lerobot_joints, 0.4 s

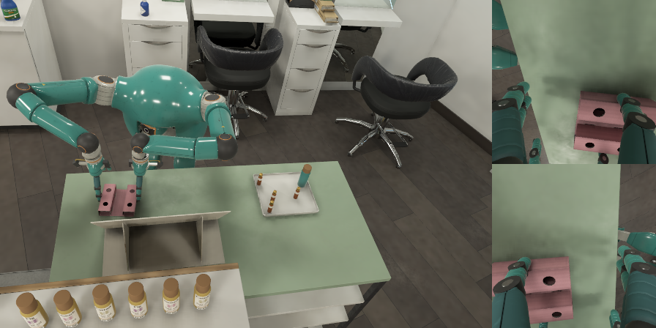R joints 133 73 -96 120 -69 75 62, 425 -148 33, -8 6 -99, -99 -15 7, 126, tips 0 -75 145, 12 74 147, -12 74 147. L joints 129 48 -82 113 -74 78 103, 402 -6 41, -5 -9 -100, 98 18 -7, 126, tips 0 75 145, 12 -74 147, -12 -74 146. Torso joints 355. Base. Camera 1370 344 1265, -69 4 -73, -9 99 13
{"right_j1.pos": 132.9, "right_j2.pos": 72.7, "right_j3.pos": -95.9, "right_j4.pos": 120.0, "right_j5.pos": -69.1, "right_j6.pos": 75.4, "right_j7.pos": 62.3, "right_grip.pos": 100, "right_thumb_x.pos": 0.0, "right_thumb_y.pos": -75.3, "right_thumb_z.pos": 145.3, "right_index_x.pos": 11.5, "right_index_y.pos": 73.6, "right_index_z.pos": 146.9, "right_middle_x.pos": -11.5, "right_middle_y.pos": 73.6, "right_middle_z.pos": 147.0, "left_j1.pos": 129.1, "left_j2.pos": 48.0, "left_j3.pos": -82.5, "left_j4.pos": 113.1, "left_j5.pos": -73.7, "left_j6.pos": 78.1, "left_j7.pos": 102.5, "left_grip.pos": 100, "left_thumb_x.pos": 0.0, "left_thumb_y.pos": 75.1, "left_thumb_z.pos": 145.2, "left_index_x.pos": 11.5, "left_index_y.pos": -73.9, "left_index_z.pos": 146.8, "left_middle_x.pos": -11.5, "left_middle_y.pos": -73.7, "left_middle_z.pos": 146.5, "t1.pos": 354.6, "forward.pos": 0.0, "left.pos": 0.0, "turn_left.pos": 0.0}

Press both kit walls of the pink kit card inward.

{"right_j1.pos": 132.9, "right_j2.pos": 72.1, "right_j3.pos": -95.6, "right_j4.pos": 120.0, "right_j5.pos": -69.1, "right_j6.pos": 75.1, "right_j7.pos": 61.6, "right_grip.pos": 100, "right_thumb_x.pos": 0.0, "right_thumb_y.pos": -74.9, "right_thumb_z.pos": 146.1, "right_index_x.pos": 11.5, "right_index_y.pos": 72.9, "right_index_z.pos": 146.9, "right_middle_x.pos": -11.5, "right_middle_y.pos": 73.5, "right_middle_z.pos": 147.1, "left_j1.pos": 129.0, "left_j2.pos": 47.5, "left_j3.pos": -82.3, "left_j4.pos": 112.8, "left_j5.pos": -73.8, "left_j6.pos": 77.8, "left_j7.pos": 101.5, "left_grip.pos": 100, "left_thumb_x.pos": 0.0, "left_thumb_y.pos": 75.1, "left_thumb_z.pos": 145.9, "left_index_x.pos": 11.5, "left_index_y.pos": -73.7, "left_index_z.pos": 146.9, "left_middle_x.pos": -11.5, "left_middle_y.pos": -73.3, "left_middle_z.pos": 146.6, "t1.pos": 354.6, "forward.pos": -0.1, "left.pos": 0.0, "turn_left.pos": 0.0}
